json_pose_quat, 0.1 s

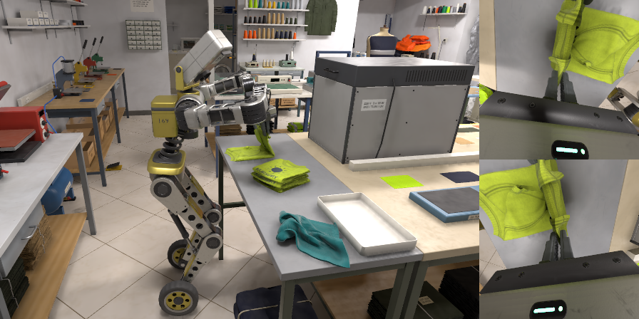R 402 -65 988, 19 12 -97, 94 26 22, 6. L 373 50 988, 22 -1 -97, -94 -25 -21, 8. Base. Camera 153 -1543 1457, 8 92 -38, 100 -8 2
{"right": {"position": [0.402, -0.065, 0.988], "rotation": [0.039, 0.599, 0.792, 0.109], "gripper": 0.006}, "left": {"position": [0.373, 0.050, 0.988], "rotation": [0.064, -0.785, 0.609, -0.093], "gripper": 0.008}, "base": [0.000, 0.000, 0.000]}

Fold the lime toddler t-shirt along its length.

{"right": {"position": [0.387, -0.069, 0.982], "rotation": [0.045, 0.602, 0.789, 0.116], "gripper": 0.005}, "left": {"position": [0.357, 0.046, 0.982], "rotation": [0.072, -0.784, 0.608, -0.098], "gripper": 0.007}}
